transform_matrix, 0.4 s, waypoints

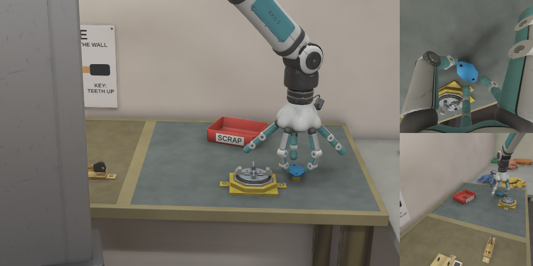R 254 -626 35, 0 1 -100, -97 23 0, 64, tips 0 -40 146, 113 -37 129, 24 32 146, -24 32 146, -112 -37 129. Camera -1098 -96 647, 91 -20 -35, -21 -98 1
matrix: -0.233 -0.972 -0.001 0.254 -0.972 0.233 0.006 -0.626 -0.006 0.003 -1.000 0.035; gripper: 0.064; thumb: 0.000 -0.040 0.146; index: 0.113 -0.037 0.129; middle: 0.024 0.032 0.146; ring: -0.024 0.032 0.146; little: -0.112 -0.037 0.129

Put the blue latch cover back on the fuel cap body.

matrix: -0.233 -0.973 -0.001 0.256 -0.972 0.233 0.004 -0.627 -0.004 0.002 -1.000 0.020; index: 0.112 -0.036 0.129; middle: 0.023 0.032 0.146; ring: -0.023 0.032 0.146; little: -0.112 -0.036 0.130
